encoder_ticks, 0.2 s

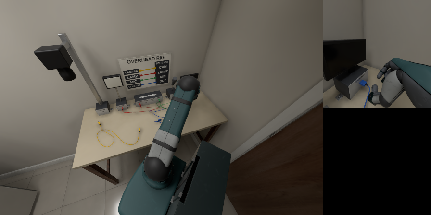R joints 85 50 89 -18 49, 154 -731 975, 49 -44 -76, -54 -83 14, 12, tips 17 28 107, 17 66 108, 6 43 74. Torso joints 677. Base. Head -59 47. Camera -19 104 1629, 36 -59 -73, -86 -52 0
3020,2613,3066,1847,2602,12,17,28,107,17,66,108,6,43,74,677,0,0,2048,1379,2579

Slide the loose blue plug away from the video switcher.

2994,2540,3175,1835,2453,12,17,28,107,17,66,108,6,43,74,677,0,0,2048,1379,2579
